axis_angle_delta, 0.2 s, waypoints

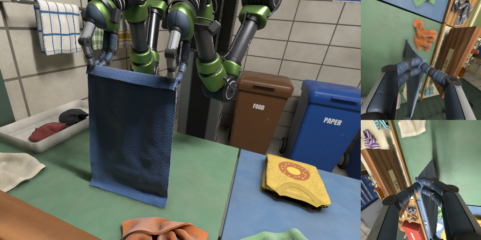R 595 -121 1168, 35 -4 -94, -93 12 -35, 0, tips 0 -8 146, 12 8 147, -12 8 147. L 594 93 1167, 35 4 -94, 93 11 35, 0, tips 0 8 143, 12 -8 145, -12 -8 145. Base. Camera 1011 264 1273, -86 -29 -43, -36 93 8

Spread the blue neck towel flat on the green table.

right position: -4.9 0.1 -3.3; rotation: 0.10 0.98 0.16 3.1; thumb: 0.0 1.4 -0.6; index: 0.0 -1.0 -0.4; middle: 0.0 -1.0 -0.4
left position: -4.9 0.0 -3.4; rotation: -0.06 0.99 -0.16 3.1; gripper: 0.0; thumb: 0.0 -0.5 -0.2; index: 0.0 0.3 -0.2; middle: 0.0 0.5 -0.2
base: 0.0 0.0 0.0
